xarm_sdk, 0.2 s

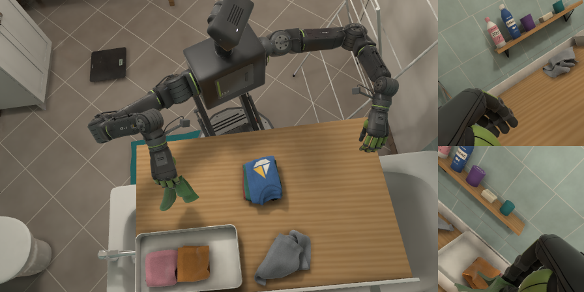R 410 -357 1186, 23 -4 -97, 95 -19 24, 1, tips 14 38 125, 20 53 126, 4 54 128, -13 47 122, -28 49 109. L 526 327 999, 22 -35 -91, -80 47 -37, 34, tips 15 -22 124, 21 -71 125, 4 -71 126, -12 -72 122, -28 -74 110. Base. Camera 805 -252 2248, -38 6 -92, 41 90 -11
right.set_servo_cartesian([410.1, -356.8, 1185.8, 166.4, -0.2, 78.9])
right.set_gripper_position(5)
right.move_thumb(14.3, 37.8, 125.4)
right.move_index(20.3, 52.8, 126.2)
right.move_middle(3.6, 53.9, 128.0)
right.move_ring(-12.8, 47.3, 121.6)
right.move_little(-27.8, 49.1, 109.4)
left.set_servo_cartesian([526.0, 326.9, 998.9, -157.9, -10.6, -124.4])
left.set_gripper_position(299)
left.move_thumb(15.1, -22.4, 124.2)
left.move_index(21.2, -71.3, 125.3)
left.move_middle(3.8, -71.1, 125.5)
left.move_ring(-12.5, -72.2, 121.8)
left.move_little(-28.0, -74.1, 109.6)
base.move(0.0, 0.0, 0.0)

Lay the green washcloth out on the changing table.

right.set_servo_cartesian([418.1, -330.0, 1216.2, 163.9, -0.3, 80.9])
right.set_gripper_position(0)
right.move_thumb(20.6, 80.9, 101.2)
right.move_index(19.0, 29.6, 114.5)
right.move_middle(4.7, 36.4, 118.4)
right.move_ring(-12.8, 47.4, 121.7)
right.move_little(-27.6, 49.2, 109.4)
left.set_servo_cartesian([529.6, 322.4, 1006.1, -157.8, -15.6, -122.9])
left.set_gripper_position(300)
left.move_thumb(14.9, -22.4, 124.8)
left.move_index(21.1, -71.0, 125.3)
left.move_middle(3.8, -70.9, 125.5)
left.move_ring(-12.5, -72.1, 121.8)
left.move_little(-28.0, -74.0, 109.6)
